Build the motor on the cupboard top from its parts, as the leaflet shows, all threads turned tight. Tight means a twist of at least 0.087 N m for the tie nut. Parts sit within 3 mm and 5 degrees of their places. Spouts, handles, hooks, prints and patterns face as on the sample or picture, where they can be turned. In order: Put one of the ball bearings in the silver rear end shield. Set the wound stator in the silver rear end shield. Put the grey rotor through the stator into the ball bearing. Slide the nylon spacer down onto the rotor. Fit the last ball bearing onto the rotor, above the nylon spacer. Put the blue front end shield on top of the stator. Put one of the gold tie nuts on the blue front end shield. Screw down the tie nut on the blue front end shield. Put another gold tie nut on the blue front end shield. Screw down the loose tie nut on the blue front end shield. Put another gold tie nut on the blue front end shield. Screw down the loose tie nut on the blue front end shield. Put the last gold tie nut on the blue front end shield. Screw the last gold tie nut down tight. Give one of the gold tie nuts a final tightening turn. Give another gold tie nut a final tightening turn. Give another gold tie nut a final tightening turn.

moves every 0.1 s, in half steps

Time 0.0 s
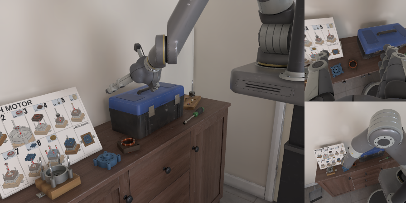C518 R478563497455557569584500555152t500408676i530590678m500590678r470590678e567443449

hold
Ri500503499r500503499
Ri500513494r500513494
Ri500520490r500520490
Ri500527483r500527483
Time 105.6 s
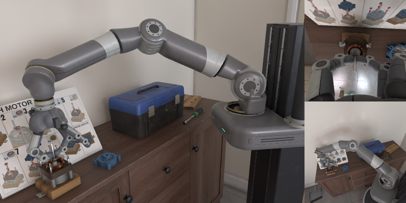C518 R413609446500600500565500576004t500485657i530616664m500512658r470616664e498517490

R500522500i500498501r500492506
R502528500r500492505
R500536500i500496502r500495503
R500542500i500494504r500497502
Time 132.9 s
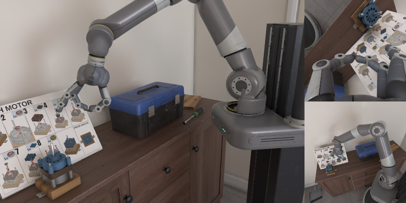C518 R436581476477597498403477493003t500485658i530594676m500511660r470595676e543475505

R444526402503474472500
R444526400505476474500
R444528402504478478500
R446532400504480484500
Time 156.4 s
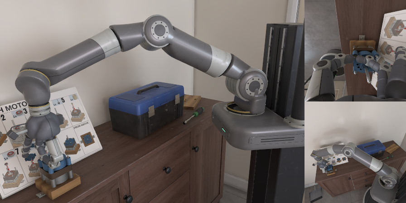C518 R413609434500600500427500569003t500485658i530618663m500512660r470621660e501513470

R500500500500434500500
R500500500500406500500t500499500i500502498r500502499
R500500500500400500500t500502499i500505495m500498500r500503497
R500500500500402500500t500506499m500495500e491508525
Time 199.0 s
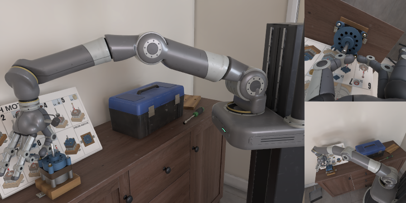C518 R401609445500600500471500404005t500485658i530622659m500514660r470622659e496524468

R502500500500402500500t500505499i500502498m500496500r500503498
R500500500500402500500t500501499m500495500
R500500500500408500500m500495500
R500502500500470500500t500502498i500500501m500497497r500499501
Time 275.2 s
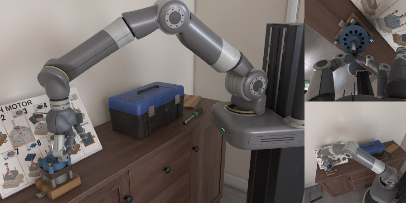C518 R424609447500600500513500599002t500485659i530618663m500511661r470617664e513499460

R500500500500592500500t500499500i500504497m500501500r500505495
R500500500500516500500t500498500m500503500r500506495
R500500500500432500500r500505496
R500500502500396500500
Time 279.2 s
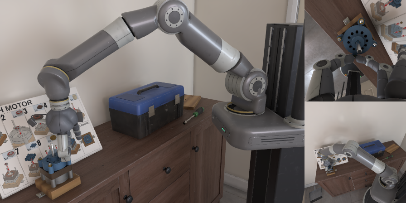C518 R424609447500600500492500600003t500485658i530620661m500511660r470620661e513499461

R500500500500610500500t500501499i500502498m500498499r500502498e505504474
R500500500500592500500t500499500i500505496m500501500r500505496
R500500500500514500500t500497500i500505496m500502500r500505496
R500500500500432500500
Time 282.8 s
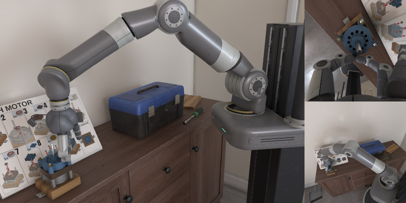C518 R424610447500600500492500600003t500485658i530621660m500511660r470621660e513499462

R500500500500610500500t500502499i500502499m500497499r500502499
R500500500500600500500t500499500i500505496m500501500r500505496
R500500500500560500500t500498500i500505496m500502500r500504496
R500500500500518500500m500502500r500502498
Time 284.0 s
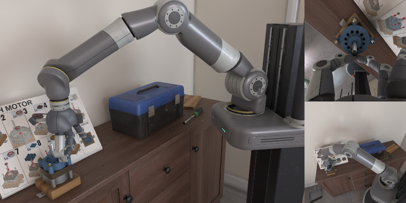C518 R424610447500600500488500599006t500484658i530625657m500514660r470624658e513499462

R500498500500406500500
R500498500500442500500t500500499
hold
hold
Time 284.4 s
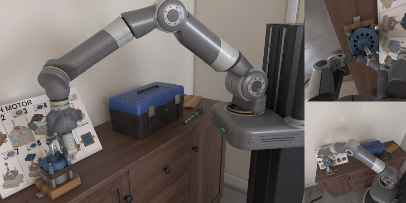C518 R424610447500600500445499583006t500484658i530625657m500514660r470623659e512499466

Rt500504500m500495500r500502498
hold
R500500500500500500500t500499500m500495499
Rt500503498m500494496r500502498
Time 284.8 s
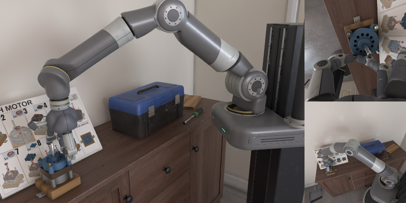C518 R424609447500600500445499584003t500485659i530625657m500511661r470622660e512499466

Rt500510493i500496503m500483489r500499501
Rt500517489i500493506m500475481r500496504
R500500500500506500500t500519487i500493506m500472478r500493506
R500500500500532500500i500492506m500471478r500492506
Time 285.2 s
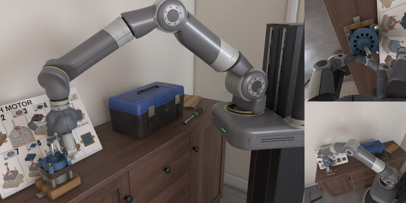C518 R424610447500600500447500585002t500485658i530619662m500511661r470618663e512499466

R500500500500560500500t500519487i500492506r500492506
R500500500500572500500i500492506r500493505
R500500500500574500500i500492505r500494504
R500500500500574500500
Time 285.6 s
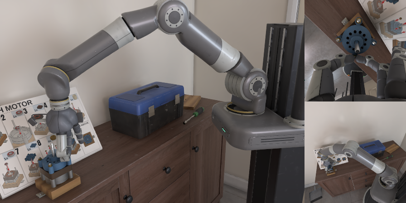C518 R424610447500600500496500600002t500486658i530609669m500511661r470609670e513499461

R500500500500570500500t500515490i500498501m500477484
R500500500500542500500t500505497i500503498m500491495r500501499
Rt500499500i500504498m500501500r500502498
R500502500500502500500t500497500i500504498m500502500
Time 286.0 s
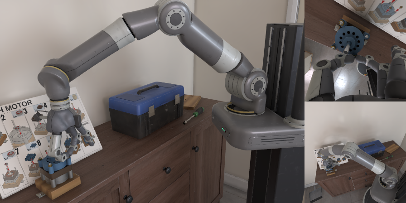C518 R424609447500600500529500596002t500485658i530609669m500511661r470607670e514500459

Rt500496500m500504500r500502499
R500500500t500496500m500505500r500500501
Ri500502499r500503499
R500500502t500499500i500506495r500508494
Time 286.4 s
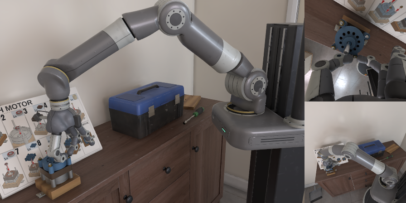C518 R424610447500600500529500596011t500482658i530611668m500516661r470610669e514500458

Ri500505496r500507495
Ri500506495
Ri500513489m500499500r500505496
Rr500506495
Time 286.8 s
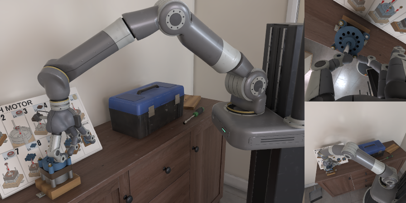C518 R424610447500600500529500596012t500481658i530614666m500516661r470617664e514500459

Rm500499499r500507494
R500496500t500498499i500505496m500503499r500506495
R502480504t500498500i500505496
R507464513t500498500i500503497r500502498
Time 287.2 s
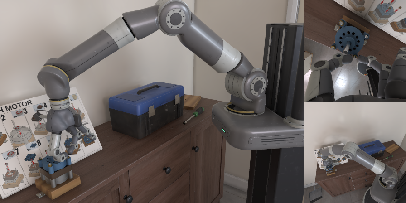C518 R424608447500600500529500596014t500480658i530623658m500518660r470624658e514499459

R522450537500504500500
R538444560500508500500i500502498e541446534
R549442573500508504500
R552444578499510508500r500503497
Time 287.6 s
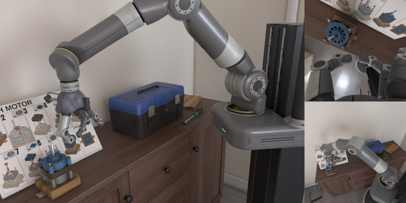C518 R432596459498600500533501594016t500479658i530622659m500519660r470622659e524488465

R552444580499512514500
R554446582498514518500
R556448584500514522500
R556450582499514526500
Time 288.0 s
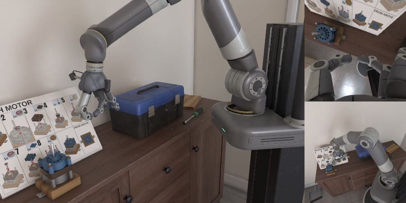C518 R443584477483599499542508590016t500479658i530623659m500519660r470622659e544473475

R556454584501516528500
R557458586503516528500
R557462586503516526500
R557468586503518524500
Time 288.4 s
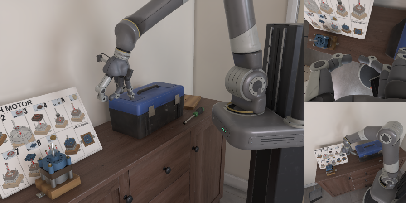C518 R456574496462592503550518585016t500479658i530623659m500519660r470622659e569465484

R557474588506520521500
R557480588507520515500
R557488590505520507500
R557494592506520501500
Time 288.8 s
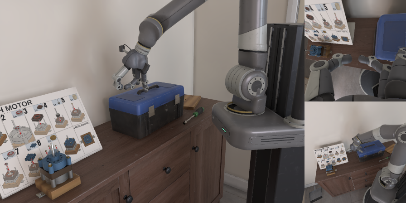C518 R469570517452587513560522577016t500479658i530623659m500519660r470622659e587463491

R557498592504520498500
R557500592504522498500
R557500592504522496500
R557500592504522496500
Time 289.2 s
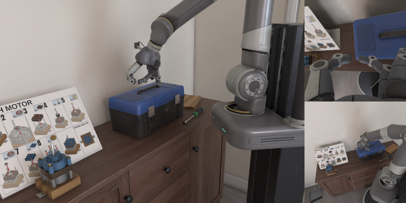C518 R482569537455587522571520567016t500479658i530623659m500519660r470622659e595464491

R557500592504522496500
R557500594504522496500
R555500592504522496500
R555500592504522496500
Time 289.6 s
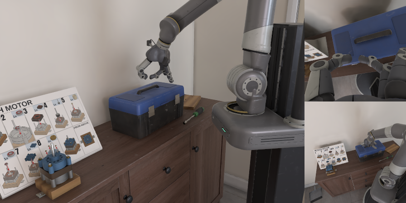C518 R495570558461587531582517555016t500479658i530623659m500519660r470622659e596464491

R557500594502522496500
R557500594502522498500
R557500592502522498500
R557500592502522496500
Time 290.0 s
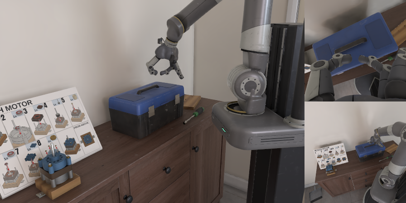C518 R508570579468587538590515541016t500479658i530623659m500519660r470622659e592464491

R555500592502520496500
R555502594500520496500
R557506594495520493500
R557508594489520491500
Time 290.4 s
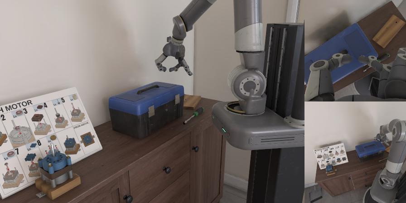C518 R521570600477589540596513527016t500479658i530623659m500519660r470622659e577464494

R553512592485518490500
R551516590481516490500
R547524585479516490500
R546534581477514490500
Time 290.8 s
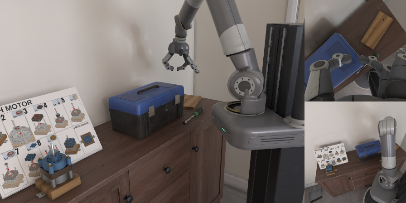C518 R532574620489595529599508512016t500479658i530623659m500519660r470622659e553472509

R544550575475514489500
R541568571473516491500
R529586551475514493500
R515600528478512496500
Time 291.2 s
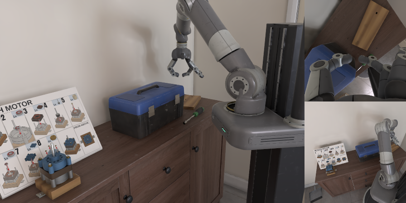C518 R541589634498600509600502500016t500479658i530623659m500519660r470622659e541489534

R505606511484512496500
R502608502490512497500
R500598500496510500500
R500582500500508500500
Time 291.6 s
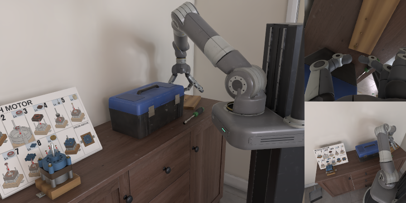C518 R542613636500600499600500491016t500479658i530623659m500519660r470622659e536503546

R500564498
R500550498502502500500
R500530498502502500500
R500510500
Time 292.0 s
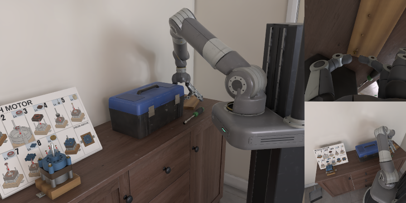C518 R542624635500600499599500488016t500479658i530623659m500519660r470622659e534508549

R500500500
hold
R500500500
R500512498
R498530496500498500500
